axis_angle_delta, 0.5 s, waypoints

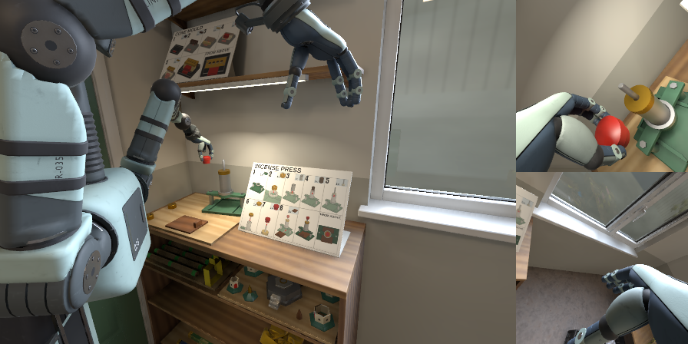R 474 -208 511, 0 0 -100, 100 0 0, 81, tips 13 -10 103, 18 89 104, 3 90 105, -11 90 102. L 304 580 283, 1 0 -100, -74 -67 -1, 36, tips 13 -14 105, 20 -62 105, 5 -62 105, -9 -36 47. Base. Camera 297 -560 507, 21 94 -26, 97 -23 -5

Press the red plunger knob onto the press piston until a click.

right position: 0.0 0.1 0.0
left position: 7.6 -0.5 3.4; rotation: -0.56 0.12 0.82 1.1; gripper: 2.1; thumb: 0.3 -3.6 -1.2; index: -0.2 1.9 -0.5; middle: 0.0 1.9 -0.7; ring: 0.0 0.0 0.1
base: 0.0 0.0 0.0
